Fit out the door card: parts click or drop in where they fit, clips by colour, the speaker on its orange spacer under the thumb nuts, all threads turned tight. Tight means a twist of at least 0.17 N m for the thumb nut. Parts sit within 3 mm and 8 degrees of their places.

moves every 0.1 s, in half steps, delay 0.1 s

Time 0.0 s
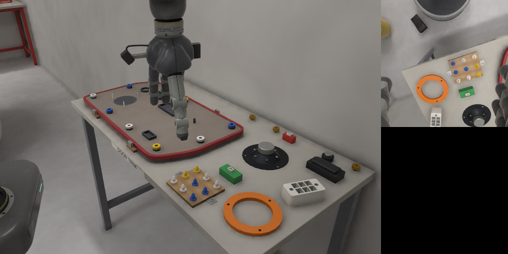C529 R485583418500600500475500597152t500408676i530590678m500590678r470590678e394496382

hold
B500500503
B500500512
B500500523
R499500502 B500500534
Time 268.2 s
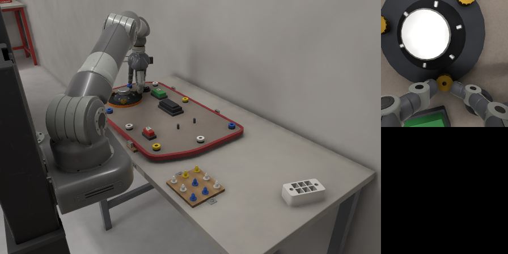C529 R433648612493600495472502596015t500479675i530608670m500518677r470603673e438561518

Rt500506498i500499500m500490497r500501499
R489496496499494502500t500499500i500501500m500501500r500501500
R489498496501458503500t500498500i500501500m500502500
R490500497504420505500t500497500i500499501m500502500
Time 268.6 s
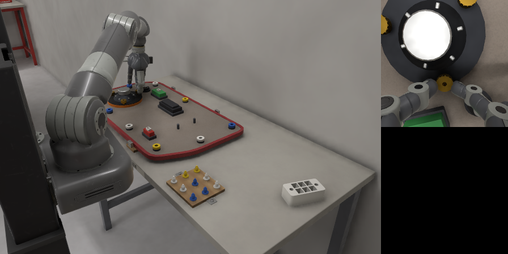C529 R432648612493600495466502594019t500477675i530608670m500520678r470602674e438561518

R494500499506404506500t500497499i500500501m500502499r500501499
R498500499507404504500i500502499m500503499r500502499
R502500501505436503500t500498500i500503498r500501500
R500498500502476501500t500499500i500506495m500502500r500508495
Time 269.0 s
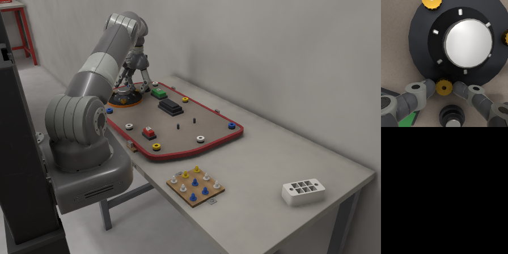C529 R431648612493600495414497550025t500474675i530609670m500523677r470605672e439561518

R501500498t500499501i500508494m500502501r500510493
R498500499t500499501i500512491
Rt500500501i500512490m500500501r500515488
Rt500504500m500496500
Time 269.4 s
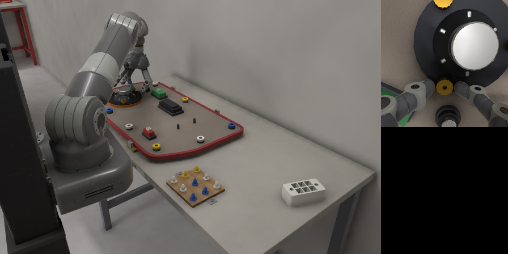C529 R431648612493600495411496546029t500473676i530619662m500525678r470613667e440561518

R501500498e510502499
Rt500505500m500495500e510502499
Rt500504500i500503497m500496500
Rt500504500m500501500
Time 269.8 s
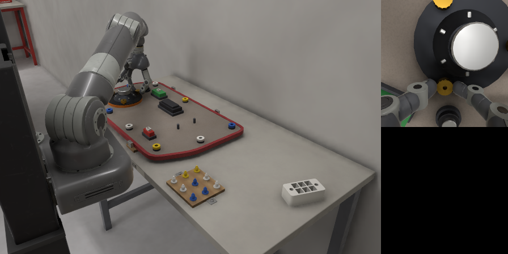C529 R431648611493600495412496546021t500477676i530622660m500521678r470625657e441561518

Rt500502499m500495498
Rt500512495i500500499m500481492r500497503
Rt500520491i500497503m500467485r500493506
Rt500523489i500494505m500463481r500491507
Rt500523489i500493505r500492506
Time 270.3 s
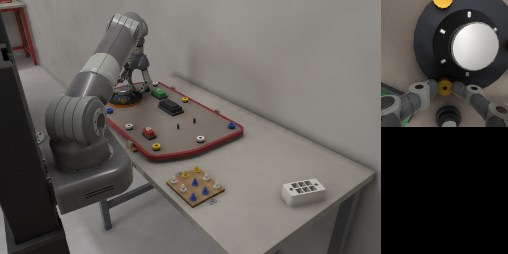C529 R431648611493600495412496546017t500479675i530618663m500519677r470621661e441561518

Ri500493505r500492506
R500498500500502500500t500523490i500494504r500492505
R500498500498526499500i500493504r500492505
R500498500497558498500i500493504r500492505
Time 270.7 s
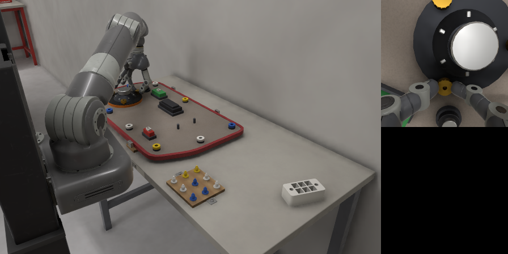C529 R431648611493600495413496550016t500480675i530610669m500519677r470610668e441562518

R500498500495574497500i500493504r500492505
R500498500493576496500i500493504r500492505
R498498496495552497500i500494503r500493504
hold
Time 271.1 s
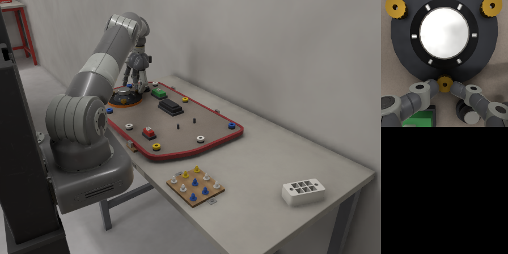C529 R433648612493600495450501587015t500480675i530601674m500518677r470601674e439562518

R491498495i500497501m500466483
Ri500497501
R491498495499502502500i500496501r500499500
R491498495498518499500
R491498495497538498500
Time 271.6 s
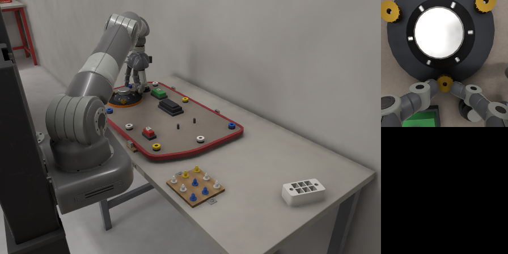C529 R433648612493600495453501589015t500480675i530596676m500518677r470598675e439561518

R490498494497532501500r500497501
R489498496
hold
hold
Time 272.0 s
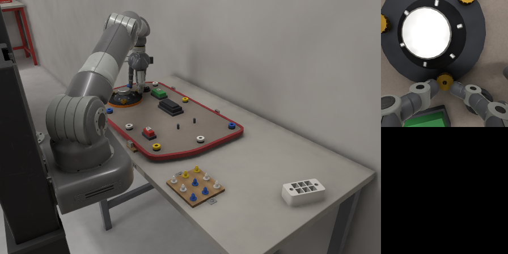C529 R433648612493600496472502596013t500481675i530594676m500517676r470595676e439561518

Rt500519492m500472487
R484498496499492502500t500508497m500489496
R481498496501458503500t500498500m500502500
R481498496503420506500t500496500m500504500
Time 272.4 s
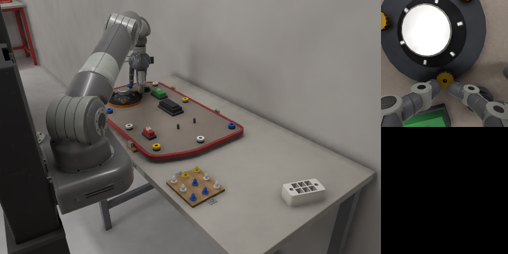C529 R434648612494600496470502595009t500483674i530594676m500515676r470594676e439561518

R482500495505402507500t500495500m500504500
R490500494506402506500t500496500m500502500
R496500495504434505500t500497500i500502499m500502500r500502499
R499502497502474501500t500498500
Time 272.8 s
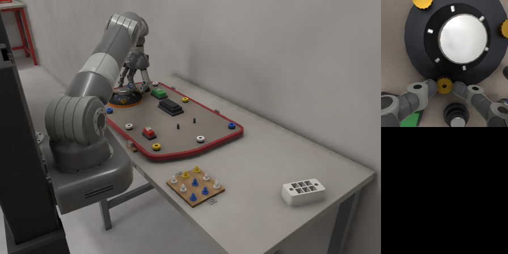C529 R431648612493600495417497556022t500476675i530594676m500521677r470594676e440562518

R503500499500496500500
Rt500499500i500511494m500501500r500512494
Rt500498501i500519490m500502501r500517491
Ri500518490r500516490
